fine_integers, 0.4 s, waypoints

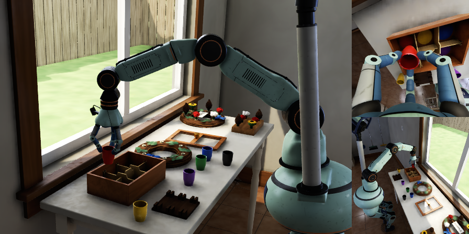R 576 231 161, 1 0 -100, -75 -66 -1, 38, tips 0 -28 146, 22 12 146, -24 13 146. Base. Camera -170 1401 716, 37 -88 -30, -91 -40 4
57617,23117,16099,-28587,12876,-138,3752,0,-2849,14597,2179,1177,14626,-2363,1312,14612,0,0,0

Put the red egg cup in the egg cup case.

57618,23097,16123,-28583,12875,-135,2298,0,-1927,14287,1293,534,14220,-1507,679,14276,-62,2118,-46
